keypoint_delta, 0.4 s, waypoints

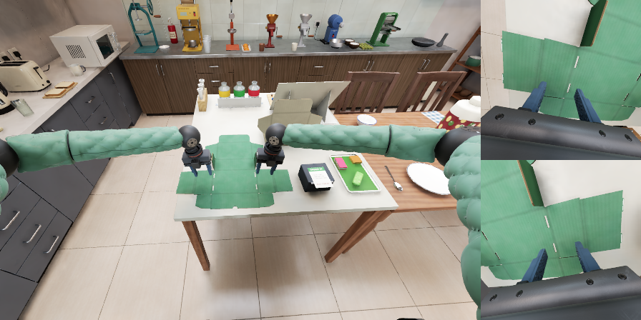R 111 664 585, -13 99 0, 99 13 3, 55. L -167 665 575, 12 99 1, 99 -12 3, 55. Base. Head -2 45. Camera 745, 0 71 70, 100 0 0

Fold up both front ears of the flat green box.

R509532409513506499514498499 L495533409489505498488497498 B500500500 E499500
